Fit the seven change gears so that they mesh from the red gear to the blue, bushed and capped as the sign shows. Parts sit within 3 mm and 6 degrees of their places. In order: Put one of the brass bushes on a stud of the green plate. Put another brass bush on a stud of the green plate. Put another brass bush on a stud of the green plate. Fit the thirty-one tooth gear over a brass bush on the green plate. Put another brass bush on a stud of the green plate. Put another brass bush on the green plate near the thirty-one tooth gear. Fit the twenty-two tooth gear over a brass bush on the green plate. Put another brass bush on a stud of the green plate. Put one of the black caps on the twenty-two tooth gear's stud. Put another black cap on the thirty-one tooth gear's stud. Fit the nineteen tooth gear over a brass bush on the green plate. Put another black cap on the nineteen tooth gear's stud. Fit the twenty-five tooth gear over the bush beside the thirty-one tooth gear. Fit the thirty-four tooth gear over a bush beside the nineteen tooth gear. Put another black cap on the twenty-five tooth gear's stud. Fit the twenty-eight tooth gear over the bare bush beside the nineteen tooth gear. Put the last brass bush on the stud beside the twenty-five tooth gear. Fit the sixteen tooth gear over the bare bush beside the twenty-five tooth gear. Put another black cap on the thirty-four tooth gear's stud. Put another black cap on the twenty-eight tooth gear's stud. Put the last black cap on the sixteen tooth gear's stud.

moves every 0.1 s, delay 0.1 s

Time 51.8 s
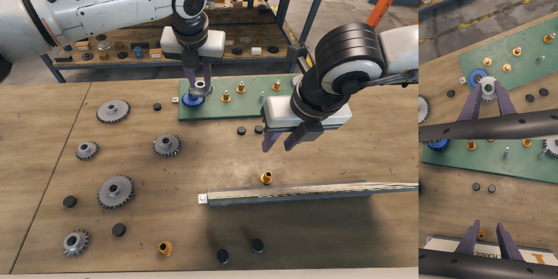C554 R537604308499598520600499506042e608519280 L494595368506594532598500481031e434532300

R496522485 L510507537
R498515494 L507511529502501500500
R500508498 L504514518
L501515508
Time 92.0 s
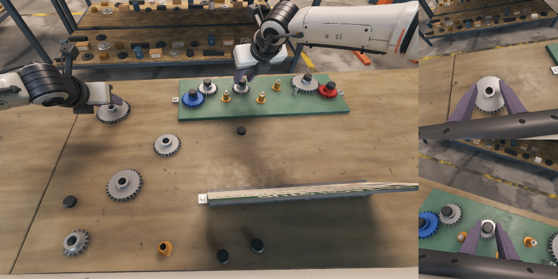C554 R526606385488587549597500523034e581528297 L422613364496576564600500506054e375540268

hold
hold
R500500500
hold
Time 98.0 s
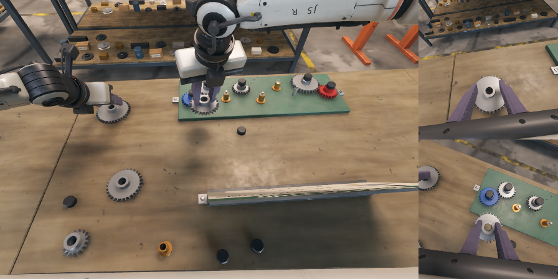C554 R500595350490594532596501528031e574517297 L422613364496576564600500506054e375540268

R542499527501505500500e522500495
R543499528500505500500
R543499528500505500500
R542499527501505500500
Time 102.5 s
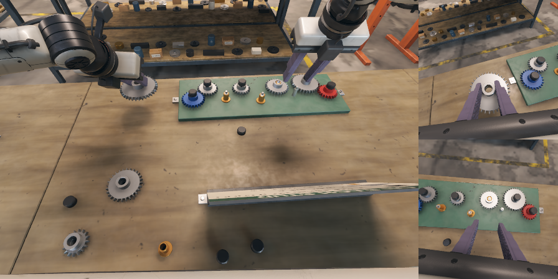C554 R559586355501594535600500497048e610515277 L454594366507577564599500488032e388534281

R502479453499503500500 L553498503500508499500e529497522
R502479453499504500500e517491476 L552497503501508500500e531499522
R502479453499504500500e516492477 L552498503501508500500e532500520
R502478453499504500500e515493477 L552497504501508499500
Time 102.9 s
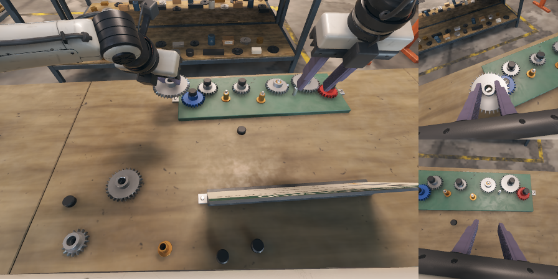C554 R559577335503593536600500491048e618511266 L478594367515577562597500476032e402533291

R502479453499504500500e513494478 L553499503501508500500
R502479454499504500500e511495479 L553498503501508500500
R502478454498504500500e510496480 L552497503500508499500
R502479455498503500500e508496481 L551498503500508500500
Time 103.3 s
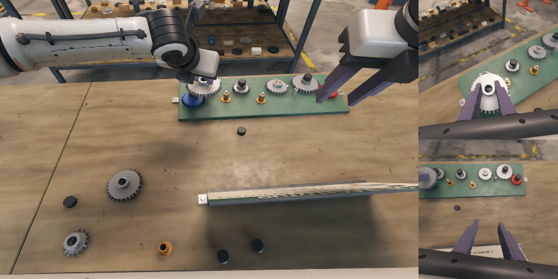C554 R560567314505594535599500485048e623509256 L502594369523577560593500465032e418534297

R501484465499502500500 L552498503501508500500
R501489476499502500500 L553497503501508499500
R501495488 L552497503501508499500
L551499503501508500500
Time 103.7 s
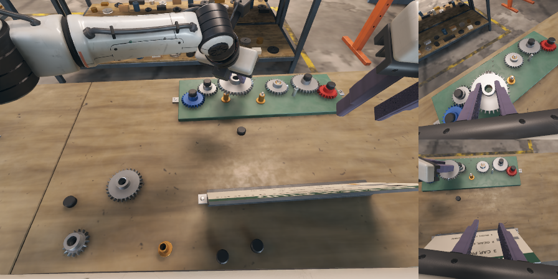C554 R560562303506594535598500483048e625508251 L525594370530577556588500453032e437536300

R500500499 L546504503501507500500
L539508503501506499500
L523513502501504499500
L509514501
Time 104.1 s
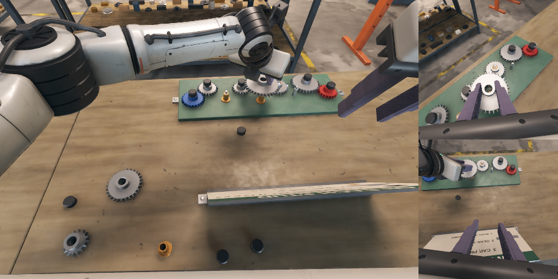C554 R560562303506594534598500483048e625508251 L542599371535577554584500446032e453540298

L500509501
L499501499500500500500
L499498499
hold
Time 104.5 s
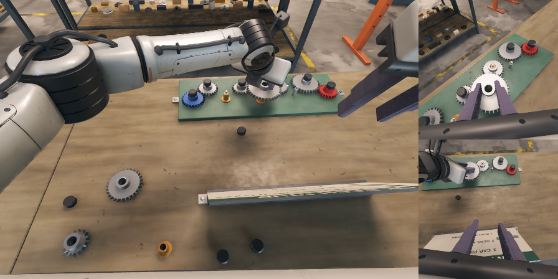C554 R560562303506594534599500483048e625508251 L542601371535577554584500445032e454542298

L500499500
L500504500
L500510500501501500500
L500512500
L500511500
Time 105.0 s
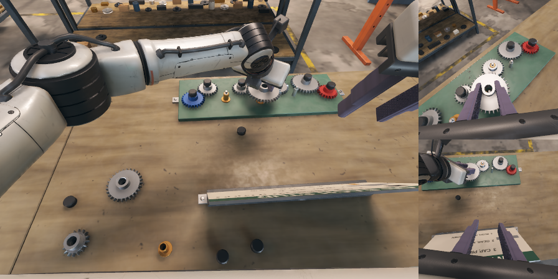C554 R560562303506594534599500483048e625508251 L543604371535576554583500445032e454543298

L500510499
L500511499
L500509500
L500508500500500500510
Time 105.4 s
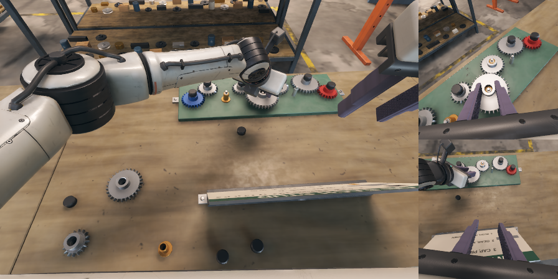C554 R560562303506594534599500483048e625508251 L543610371536576554583500445032e455547297

L500504500500500500508
hold
hold
hold
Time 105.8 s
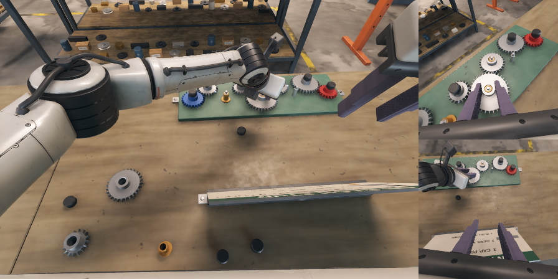C554 R560562303506594534599500483048e625508251 L543612372536576554583500445032e456548297

L499501499
R499501501 L499500499
R495504504500499500500 L499489499e497490502
R491509508 L497477498499500500514
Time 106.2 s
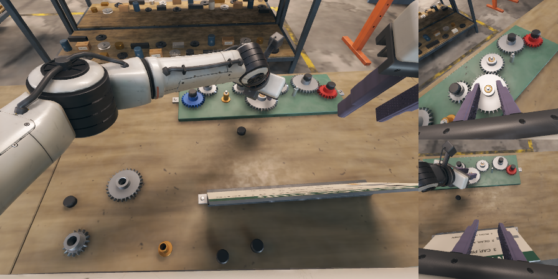C554 R560562303506594534599500483048e625508252 L543611371536576554583500445040e455546297

R487516513500498500500 L487475491498501501500
R483521518500497500500 L477479483498502502500
R479523520500496500500 L467488476497502502500
R478524521501496500494 L461496471496503502500
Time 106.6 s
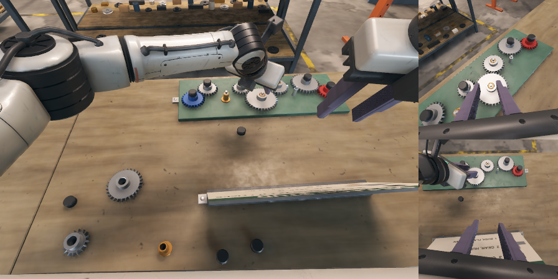C554 R553570310505594534599500487048e619507262 L535601366535578552582501443045e441539300

R478525522501496500500e482499524 L459500469496503502500
R477525522500496500500e480500525 L459501468496503503500
R478525522500496501500e480504524 L459501468495503503500
R478526522501496501500 L458501468495503503500e458491490
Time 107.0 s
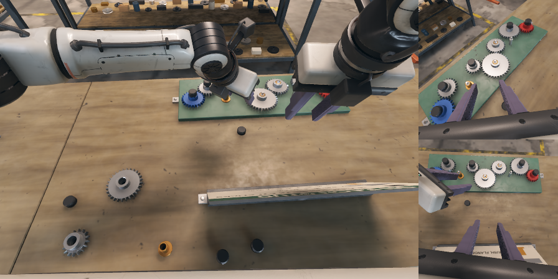C554 R544581320503594534600499493042e611508273 L517600353535581546580500440054e421536298

R478526522501496500500 L459501468496503503500e461491488
R478525522501496500500 L459502468496503503500
R478526522500496501500 L458502468495503503500
R479526521500496501500 L458501468495503504500
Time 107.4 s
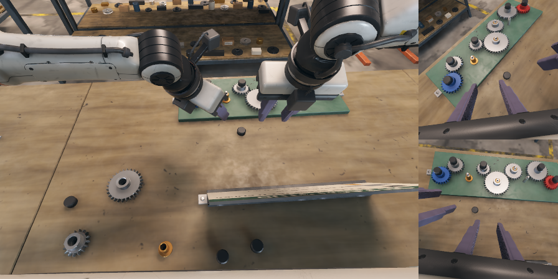C554 R534594330501594534600500499042e601513284 L499601339534585540577500436054e402534291

R480527520501496500500 L458501468496503504500
R482529518501497500500 L458501468496503503500
R486531514501497500500 L458501468496503503500
R490529511 L459501468496503503500
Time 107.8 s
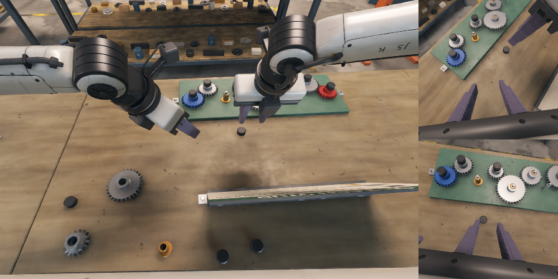C554 R526605337499594534600500503042e594518290 L483601327531588535574500433054e390533283

R494523507500499501500 L459501468496503504500
R497517503 L458502468496503504500
R499509501 L458503468496503503500
L459507469496503503500
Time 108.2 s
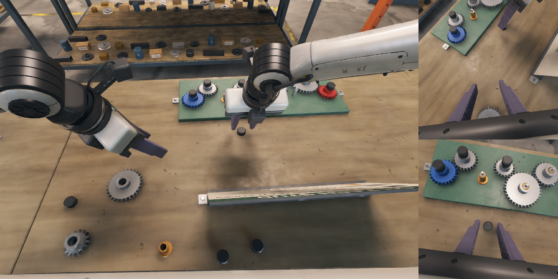C554 R523616341498594534600500506042e589525293 L462601311528591529571500429054e371533262

L464518472496502503500
R500500500 L471528478497502503500
L483527487
L493520494499500501500
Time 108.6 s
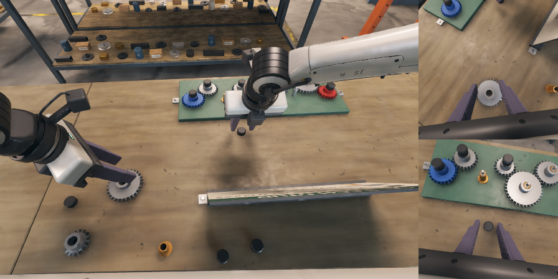C554 R523617341498594534600500506042e590525293 L447610300526594524568500427054e364536248

L498511498499500501500
hold
hold
L500500500
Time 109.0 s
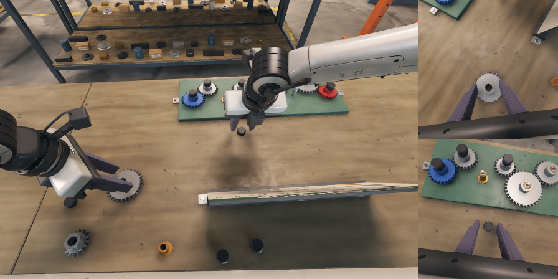C554 R523617341498594534600500506042e589525293 L446614299525594524568500427054e365537248

R500501500
R501505500
R502509500501500500500
R501509501e497501501
R500507500e497500501 Le500497501
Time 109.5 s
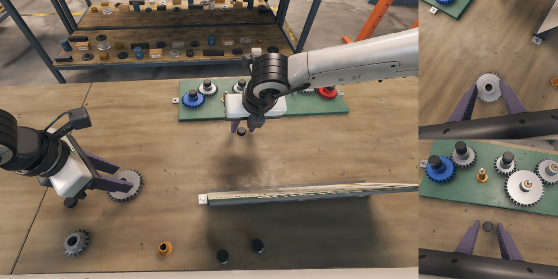C554 R523619341498594535600500506042e589526294 L446614299525594524568500427054e364537248

R500504500
hold
hold
R500500500500500500460
R500500500500500500460
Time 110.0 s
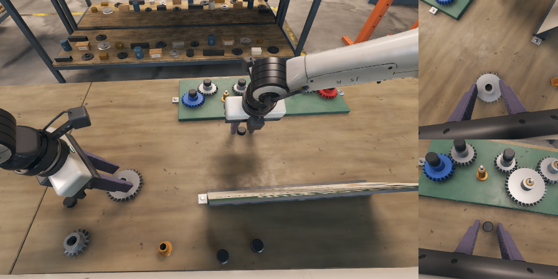C554 R523620341498594535600500506042e589526294 L446613299525594524568500427054e365536249

R500500500500500500460
hold
R500500500500500500475
hold
R500498500
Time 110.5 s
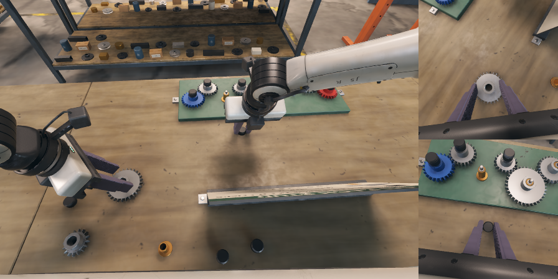C554 R523620341498594535600500505025e589526294 L446613299525594524568500427054e365536249

R501488501
R502476503
R507467510
R513463518
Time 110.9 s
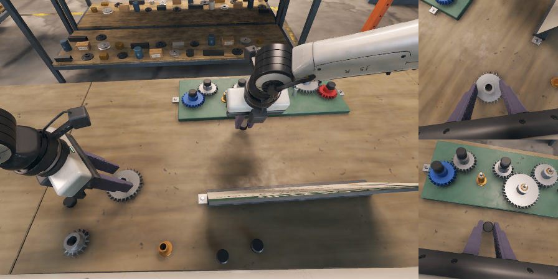C554 R525611343498594535600500506025e591521292 L446613299525594524568500427054e365536249

R520469526
R525478532
R528489536
R529497538
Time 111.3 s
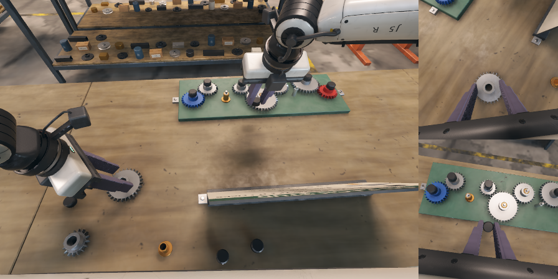C554 R534601354498594534600500506025e595519290 L446613299525594524568500427054e365536249

R529500539
R529500539e495505504
R528500538
R528501537
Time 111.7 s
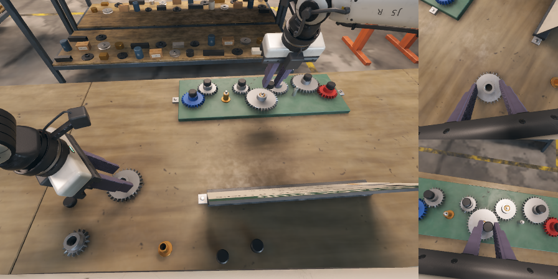C554 R549600374498594534600500506025e594523291 L446613299525594524568500427054e365536249

R526502534
R521503528
R512508517
R505511507
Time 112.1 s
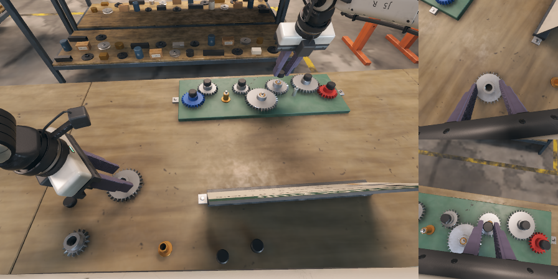C554 R557602385498594534600500506025e590527293 L446613299525594524568500427054e365536249

R501508502
hold
hold
hold
R500503499 L500505500
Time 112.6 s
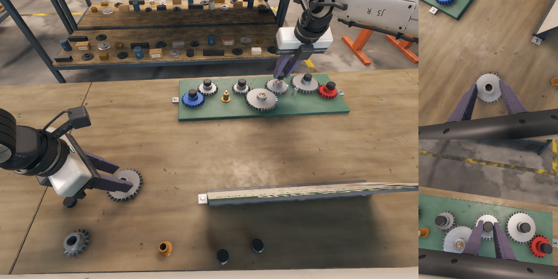C554 R558605386498594535600500506025e589529294 L446613299525594524568500427054e365536249

R500507499499500499500 L500510500
R500509500 L500510500
R500509500 L500508500
R501506500
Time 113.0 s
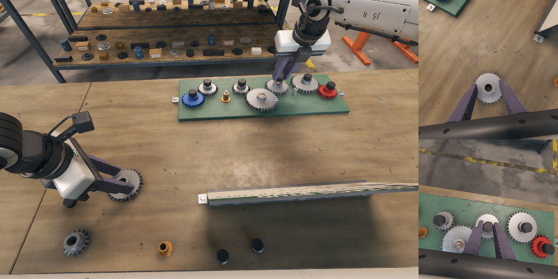C554 R558607386499594534600499506025e588530295 L446617299525594524568500427054e365537249

L500501500
hold
R500499500500500500510 L499500500500500500460
R500499500500500500509 L500500500500500500460
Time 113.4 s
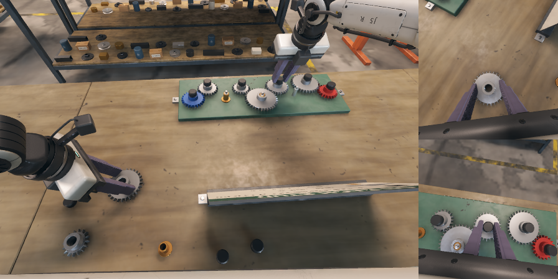C554 R558609386499594534600499506025e588531295 L446618299525594524568500427054e365537249

L500500500500500500460
L500500500500500500460
L500500500500500500469
hold
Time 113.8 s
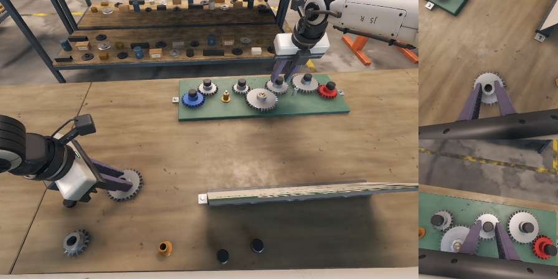C554 R558609386499594534600499506034e588531295 L446618299525594524568500427032e365537249

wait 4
R500493504
R500486507500500500474
R499489505
hold
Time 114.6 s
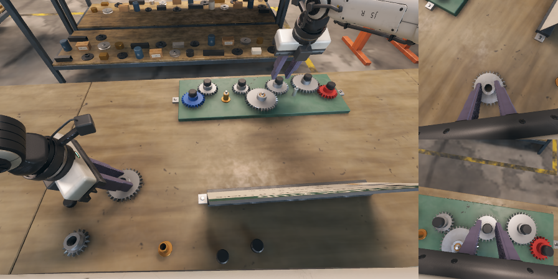C554 R558605388499594534600499506034e586530295 L446618299525594524568500427032e365537249

hold
hold
hold
R500502500 L500498500
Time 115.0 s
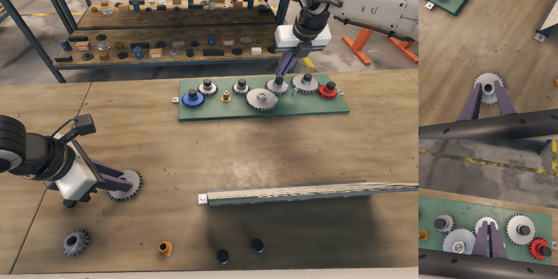C554 R558605388499594534600499506006e586530295 L446618299525594524568500427032e365537249

R500509500 L501486502
R500516500 L504472505500499500500
R501519500 L510462512500498500500
R501525500 L517457520500497500500
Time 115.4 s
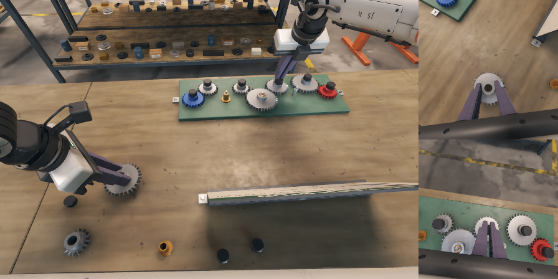C554 R558607388499594535600499505006e586531296 L448610301525594523569500428032e365536251

R501527500 L525463529500495500500
R501525500 L531474536500494500500e525484543
R501512500 L534486540500493500500e530486544
R501497500 L535495542500493500500e533492542
